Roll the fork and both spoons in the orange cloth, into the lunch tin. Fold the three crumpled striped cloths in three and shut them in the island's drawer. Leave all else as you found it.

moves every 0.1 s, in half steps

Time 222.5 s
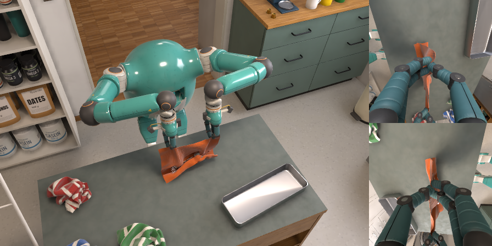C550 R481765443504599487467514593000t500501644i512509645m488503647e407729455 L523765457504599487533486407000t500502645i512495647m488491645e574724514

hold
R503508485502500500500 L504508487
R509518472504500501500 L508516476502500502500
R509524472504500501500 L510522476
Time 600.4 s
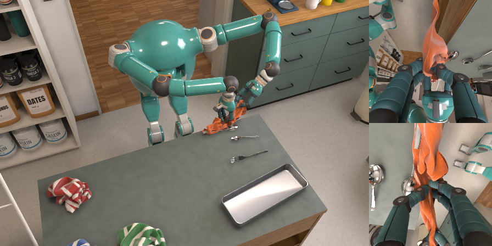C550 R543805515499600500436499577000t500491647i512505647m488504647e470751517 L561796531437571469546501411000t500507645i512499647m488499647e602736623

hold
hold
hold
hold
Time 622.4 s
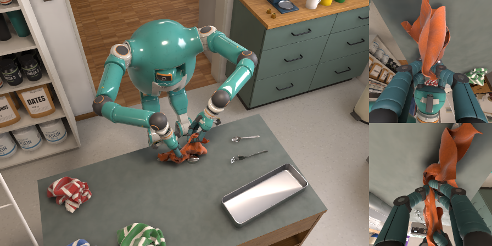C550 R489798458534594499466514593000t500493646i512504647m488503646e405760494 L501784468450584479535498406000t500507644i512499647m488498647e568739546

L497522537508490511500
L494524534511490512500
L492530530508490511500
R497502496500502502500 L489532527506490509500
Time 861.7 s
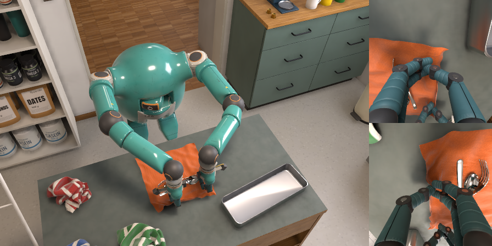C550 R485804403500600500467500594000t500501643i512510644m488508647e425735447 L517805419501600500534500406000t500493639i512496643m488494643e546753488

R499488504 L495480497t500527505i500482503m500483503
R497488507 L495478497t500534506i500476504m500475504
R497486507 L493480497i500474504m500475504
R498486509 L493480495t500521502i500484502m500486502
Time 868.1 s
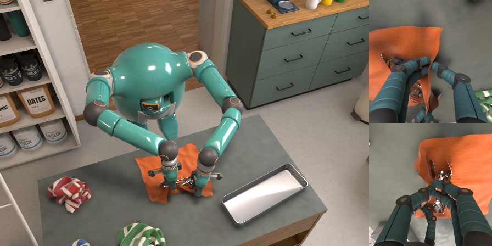C550 R480794417500600500467500594000t500501643i512510644m488508647e414722448 L506807416483598495500494400001t500510646i512491647m488493647e545757488

Lt500495500i500505500m500506500
Lt500495500i500505500m500506499
Lt500494500i500506500
Lt500497499i500502499m500504498
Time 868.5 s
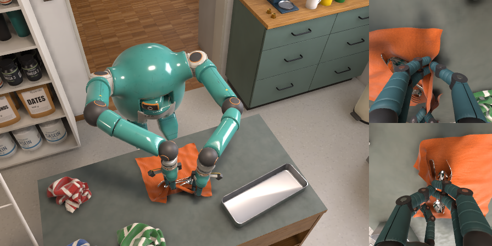C550 R480794417500600500467500594000t500501643i512510644m488508647e414722448 L506807416483598495500494400000t500507647i512494648m488495648e545757488

Lt500488494i500510495m500512495
Lt500479488i500517491m500518491
Lt500474484i500521489m500523488
hold
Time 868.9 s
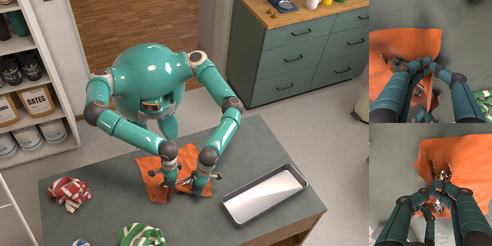C550 R481794417500600500467500594000t500501643i512510644m488508647e414722448 L506807416483598495500494400000t500506646i512496647m488497648e545757488

hold
L500502500m500520489
hold
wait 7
R500498500502498498500 L503482507500490500500
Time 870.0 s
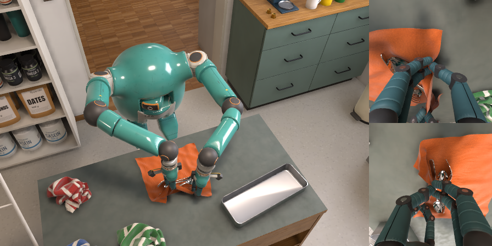C550 R481794417500600500467500594000t500501643i512510644m488508647e414722448 L506807416483598495500494400000t500505646i512496647m488498647e545757488

R498498502501498496500 L507464517502480502500
R498498502501500494500 L507458523502476502500t500476486
R499500504500500492500 L503464528502476500500
R497502507498500492500 L499466535500476500500
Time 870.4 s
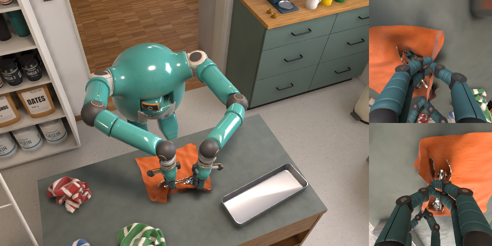C550 R480794417505600501466501594000t500501643i512510644m488508647e411722448 L508799421484598493516496401000t500505646i512496647m488498647e550753491

R496500509496500491500 L495472540500476500500
R493500516494500489500 L492484542496482499500
R490502522491500485500m500480491 L488496543491488498500
R488506533489498484500 L486504545487492496500
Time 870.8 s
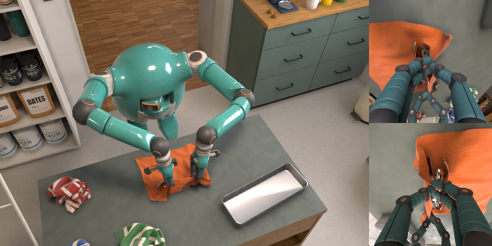C550 R479794421513599496466508594000t500501643i512510644m488508647e403720448 L506795429486598486530491405000t500505646i512496647m488498647e558752496

R485510540487498484500 L487508547483494495500
R484514542483500487500e458474514 L486514545481496496500
R486518541479500488500t500517490e467468519 L486520543480498494500
R487526539478500490500 L487526539478500492500
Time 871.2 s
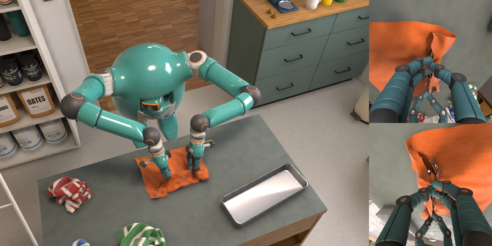C550 R476797429524596483467524591000t500501643i512510644m488507647e394714451 L503798439492596472533476409000t500504645i512496647m488498647e565753502

R486528535480500492500m500480490 L488528533478502492500
R492518522487500494500t500517489 L492520520487502496500
R498506509496500499500i500489495 L498508509
hold
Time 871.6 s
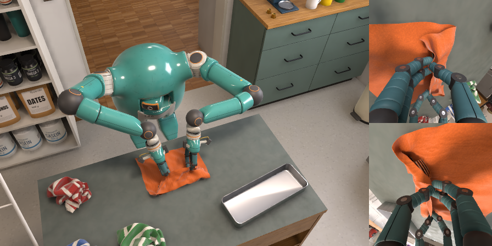C550 R474801434528592474468535588000t500502643i512511644m488507647e392712452 L501802443495592462531465411000t500504645i512496647m488498647e568755505

hold
hold
hold
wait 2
R496504509501514496500 L497502507498498498500
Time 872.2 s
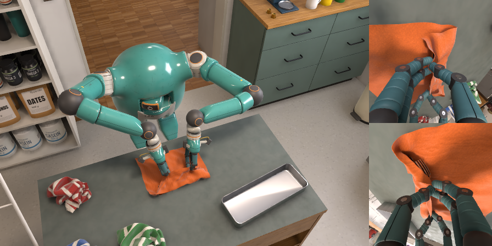C550 R475801434528593474468534588000t500502643i512511644m488507647e393712452 L501802443494592462531466411000t500504645i512496647m488498647e568755505

R493508518504526491500 L493506516496498499500
R492510520504530489500 L492510520
R491512518506532491500 L495512517498500498500
R493516518508532490500 L496516513
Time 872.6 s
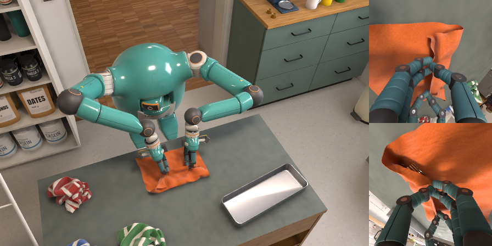C550 R473803438529591472490532594000t500502643i512511644m488507647e392712452 L500804447496592460531463412000t500504645i512496647m488498647e568756505

R495518515509530492500e506504497 L496518511
R496512509505518495500e504500499 L497512507
Re502498502 L499504504
hold
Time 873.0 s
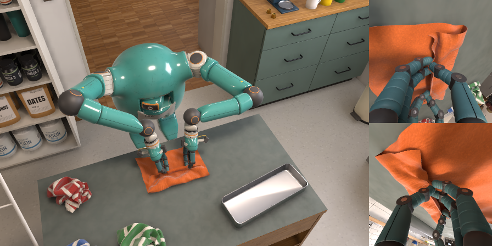C550 R472805440529591471505529596000t500502643i512511644m488507647e393712452 L499806448496591460531463412000t500504645i512496647m488498647e569757505

hold
hold
hold
hold
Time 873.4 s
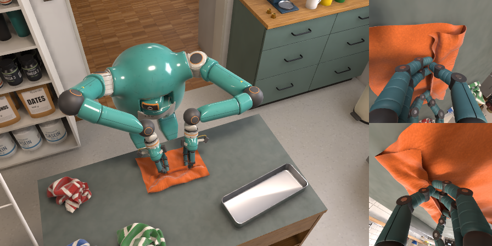C550 R472805440529591471505529596000t500502643i512511644m488507647e393712452 L499806448496591460531463412000t500504645i512496647m488498647e569757505

R500500502t500514491i500491496m500483491 Lt500480488i500516491m500517490
Rt500501497i500496499m500493496 Lt500492494i500505496m500505495
R500500502t500487502i500503502m500505499 L500500502t500507499i500493499m500491499
R501500504t500482503i500505503m500509500 Lt500513500i500489500m500486499
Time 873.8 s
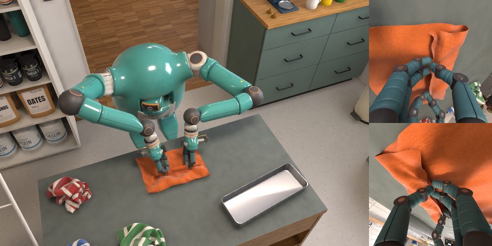C550 R472806440529591471505529596000t500495643i512512645m488508646e393712452 L499806449496591460531463412000t500507644i512493646m488494646e569757505

Rt500481503i500506502m500511500 L498500502t500514501i500488501m500486500
R500498502t500489502i500504501 L498500502t500509501i500492501
Rt500497500m500503500 Lt500503500i500497500m500497500
Rt500501500
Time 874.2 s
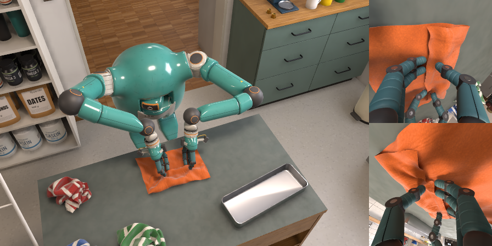C550 R472805441529591471505529596017t500482646i512516647m488517646e393712452 L499806449496591460531463412017t500518645i512484646m488483646e569757505

Rm500499500 Lt500499500m500501500
hold
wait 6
R496482509502496502500t500497500i500502500m500503500 L498482509502500502500t500503500i500497500m500497500
R492466514507492507500t500493500i500507500m500507500 L495466517509500502500t500507500i500493500m500493500
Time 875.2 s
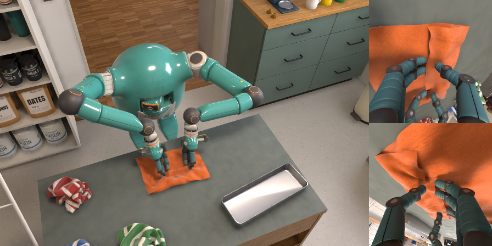C550 R472803442528592473503527596019t500481646i512517647m488517646e391710453 L499804450495592461531464412019t500518645i512483646m488483646e569755505

R489468518511488512500 L492466522515498501500
R486482521511484516500 L492480524520498498500
R482488522514482518500i500502500 L491488528522498498500
R478490525514482518500 L490490532522498500500
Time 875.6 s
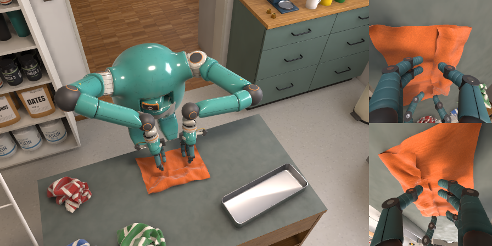C550 R468799446520596483490520598030t500476646i512523647m488523646e390709454 L497800456496596473532476409030t500524645i512477646m488477646e567753503

R477494529514482518500 L488494535522498500500
R477498529512482518500 L486498535522498498500
R477506531511484516500e506496501 L485504538520498496500e485490487
R476510533511486514500 L485510540517500495500
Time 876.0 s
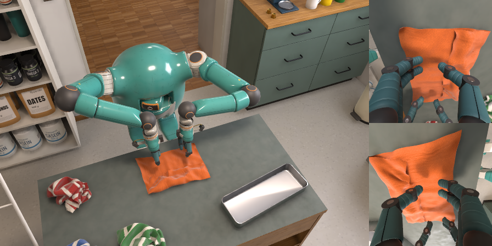C550 R463799453509599493476509597030t500476646i512523647m488523646e390709454 L494799464497599489534490406030t500524645i512477646m488477646e564751501

R475514538511486514500 L486516541517500495500
R475518538509488515500 L486520541516500497500
R484512523506492509500 L491512526510500498500
R495504507 L498504509
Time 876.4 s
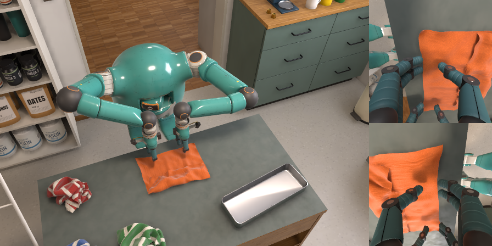C550 R458802460500600500467500594030t500476646i512523647m488523646e392710454 L492802472500600499533499406030t500524645i512477646m488477646e561752498

hold
hold
R500504502496500499500 L503502506498500500500
R499506504493500497500 L507504513494500499500
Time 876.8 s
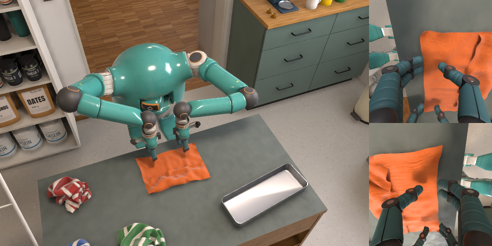C550 R458803460501600498467502594030t500476646i512523647m488523646e392710454 L492803473500600498533498406030t500524645i512477646m488477646e562752499

R499508504491500496500 L509508515491500498500
R498510502491500496500 L506510511493500497500
R498512502493500497500 L503510506495500497500
R500512502494500499500 L500512502496500499500
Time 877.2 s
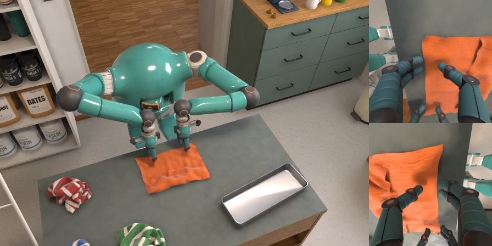C550 R458805461503600493467508594030t500476646i512523647m488523646e392709454 L493805475503600493533492406030t500524645i512477646m488477646e563752500

R500514500 L500514500
R500514500 L500514502
L500508500
R500502500
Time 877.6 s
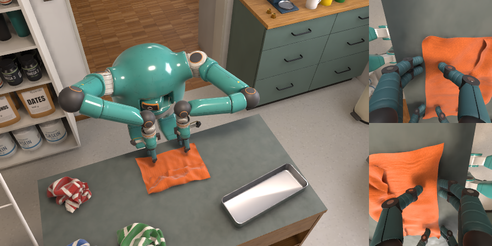C550 R458807461503600492467509594030t500476646i512523647m488523646e393709454 L493807475502600492533492406030t500524645i512477646m488477646e563754500

L500500500
hold
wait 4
R500502500 L500502500
R500504500 L500504500
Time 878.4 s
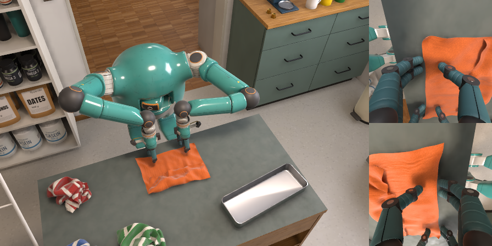C550 R458807461503600491467509594030t500476646i512523647m488523646e393710454 L493807475502600492533492406030t500524645i512477646m488477646e563754500

R500504500 L500504500
R500504500 L500504500
L500506500
R500502500
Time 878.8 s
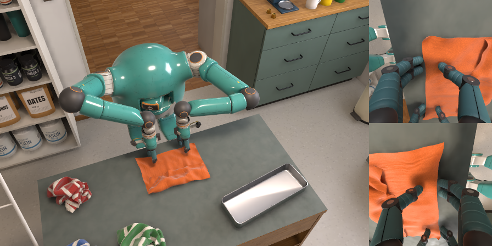C550 R458808461503600491467509594030t500476646i512523647m488523646e394710453 L493808475502600492533492406029t500524645i512477646m488478646e564755500

R500502498 L500506498
Li500499501m500499501
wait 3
Li500499501m500499501
R500502498502500502500 L500506498502500500500
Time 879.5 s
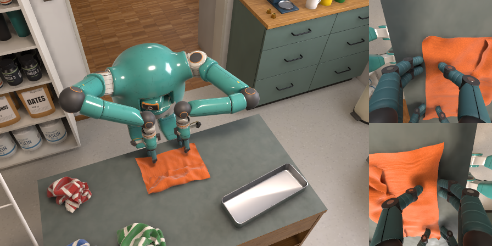C550 R458808461503600492467509594030t500476646i512523647m488523646e394710453 L493808475502600493533492406029t500524645i512477646m488478646e563755500

R500504498509500504500 L501506496506500501500
R502504498513500506500 L501506496509498502500i500499501
R500504498509500502500 Li500499501m500499501
R500502500
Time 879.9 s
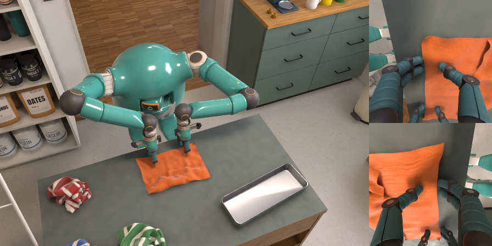C550 R458808460500600498467502594029t500476645i512523647m488523646e394712452 L493808474501600497534497406030t500524645i512477647m488477647e563755500

L500504500m500499501
R500504500
Ri500501500
hold
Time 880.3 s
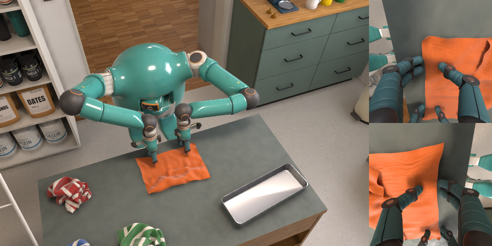C550 R458808460500600498467502594030t500476645i512523646m488523646e394712452 L493808475501600497534497406030t500524645i512477647m488477647e563755500

hold
Rt500504500i500496500m500496500 Lt500496500i500505500m500505500
Li500506500
Rt500505500 Lt500496501m500506500
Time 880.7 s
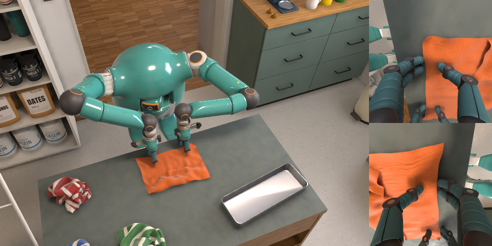C550 R458808460500600498467502594026t500478646i512522647m488520646e394712452 L493808475501600497534497406025t500521645i512479647m488479647e563755500

Rt500505500i500495500m500496500 Lt500496500i500507499m500506499
Rt500505500i500495500m500496500 Lt500495500i500507499m500507499
Rt500505500m500496500 Lt500495500i500507499
Rt500506500i500494500m500496501 Lt500495500i500505500m500506500
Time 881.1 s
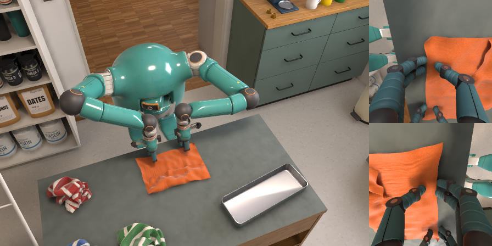C550 R458808461500600498467501594018t500483646i512520647m488516646e394712452 L493808475501600497534497406015t500516645i512486646m488482647e563755500

Rt500506500m500496501 Lt500495500i500505500
Rt500506499i500494499m500495500 Lt500495500i500505500m500506499
R502504498t500506499i500493499m500494499 Lt500495500i500505500m500507499
Rt500506499m500494499 Lt500495500i500505500
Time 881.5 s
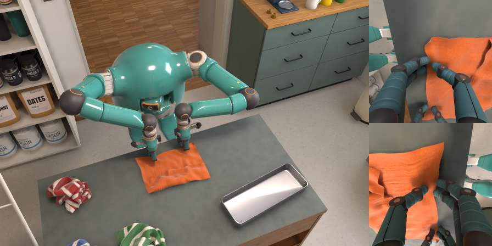C550 R458808461500600499467501594010t500488646i512517647m488512647e394712452 L493808475501600497534497406005t500510646i512491647m488484647e563755500

Rt500506500m500494500 Lt500495500i500505500m500507499
Rt500501500i500494500 L501506496t500495500i500505500
Ri500495500m500493499 Lt500495500i500505500m500507499
Ri500495500m500492499 Lt500495500i500506500m500507500
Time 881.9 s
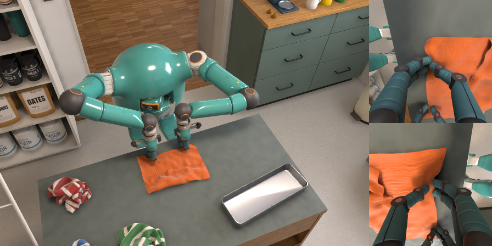C550 R457808461500600499467501594004t500489646i512511647m488510648e394712452 L493808475501600497534497406000t500505646i512494648m488488647e563755500

R501504496500500500500i500494500m500492499 Li500506499
Ri500494500m500492499 Lm500506500
Ri500494499m500491498 Lt500498499i500504498m500506499
Ri500494500m500491498 L502506498m500506499
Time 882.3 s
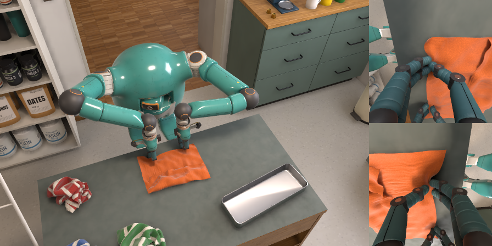C550 R457808461500600499467501594001t500489646i512506647m488508649e393712452 L493808475501600497534497406000t500504647i512494648m488494647e563755500

Ri500494500 Lm500506499
R501504496t500507498i500495498m500493497 Lt500491496i500509496m500505498
Rt500516493i500488494m500488494 Lt500483491i500516493m500511494
Rt500524488i500483490m500484491 L502506498t500476485i500522489m500516490
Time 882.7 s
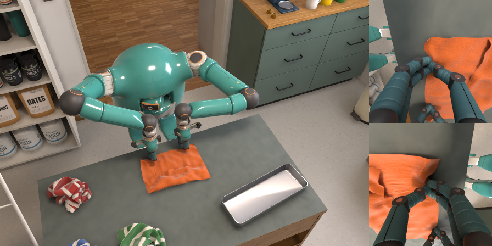C550 R458808460500600499467501594000t500496644i512499644m488500646e394712452 L493808475501600497534497406000t500502645i512494648m488498646e563755500

Rt500522488i500484491m500484491 Lt500476485i500523488
R500502500m500484491
Lt500482488i500515492m500515492
R500504500
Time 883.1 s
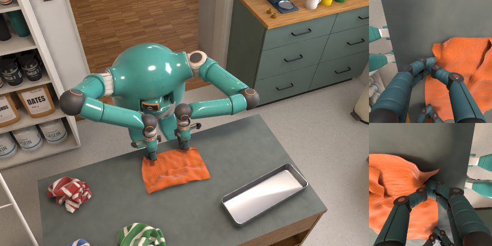C550 R458808460500600499467502594000t500497643i512498644m488500646e394712452 L493808474501600497534497406000t500498643i512502645m488497645e563755500

Rm500484491 L500504500
hold
hold
L500506500
hold
hold
R500506498
hold
R500504498
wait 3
L500504498
hold
